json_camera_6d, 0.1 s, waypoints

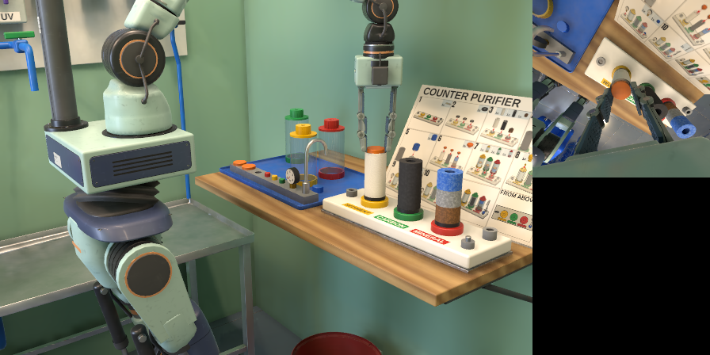R 239 -80 1252, 3 96 29, 100 0 -10, 38. Base. Camera 479, -3 -96 -29
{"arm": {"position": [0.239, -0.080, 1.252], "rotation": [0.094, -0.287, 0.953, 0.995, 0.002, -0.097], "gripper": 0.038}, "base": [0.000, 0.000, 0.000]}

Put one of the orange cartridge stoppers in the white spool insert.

{"arm": {"position": [0.240, -0.080, 1.252], "rotation": [0.093, -0.287, 0.953, 0.995, 0.003, -0.097], "gripper": 0.051}, "base": [0.000, 0.000, 0.000]}
